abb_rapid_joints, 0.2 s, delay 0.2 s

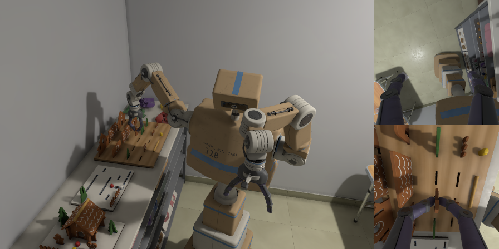R joints 27 136 -119 94 -5 36 -42, -127 -675 120, 1 1 -100, -31 95 1, 1, tips 0 -10 145, 0 8 146. L joints 155 -2 -146 73 -67 76 -124, 398 187 400, 0 0 -100, 0 -100 0, 126, tips 0 75 146, 0 -74 147. Torso joints 538. Base. Camera 1103 314 1094, -76 -39 -51, -47 88 3
T_ROB_R: MoveAbsJ [27.0,135.7,-119.3,94.1,-5.3,36.3,-41.6], vmax, fine, tool0;
T_ROB_R: g_MoveTo 1.4;
T_ROB_R: Set_thumb [0.0,-9.5,145.4];
T_ROB_R: Set_index [0.0,8.5,146.0];
T_ROB_L: MoveAbsJ [155.0,-1.8,-145.9,72.8,-67.0,76.2,-124.5], vmax, fine, tool0;
T_ROB_L: g_MoveTo 126.1;
T_ROB_L: Set_thumb [0.0,74.6,146.0];
T_ROB_L: Set_index [0.0,-74.1,146.5];
Set_torso [538.1];
Set_base [0.0,0.0,0.0];

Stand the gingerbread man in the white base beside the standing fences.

T_ROB_R: MoveAbsJ [17.3,142.1,-101.6,109.1,-9.2,31.7,-31.4], vmax, fine, tool0;
T_ROB_R: g_MoveTo 0.0;
T_ROB_R: Set_thumb [0.0,0.2,141.3];
T_ROB_R: Set_index [0.0,-6.0,138.7];
T_ROB_L: MoveAbsJ [155.1,-1.8,-145.9,72.9,-67.1,76.3,-124.4], vmax, fine, tool0;
